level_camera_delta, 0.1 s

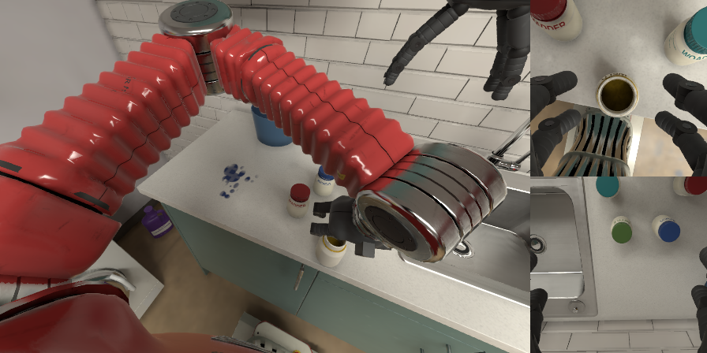R 287 109 337, 0 100 0, -91 0 41, 126, tips 18 -74 147, 18 74 147, -18 74 147, -18 -74 147. L 153 337 201, 11 90 43, 97 0 -24, 69, tips 18 43 147, 18 -42 147, -18 -42 147, -18 42 147. Camera 474, 0 70 71, 100 0 0

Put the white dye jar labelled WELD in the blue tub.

L499504501500500500501t500500500i500499500m500499500r500501500
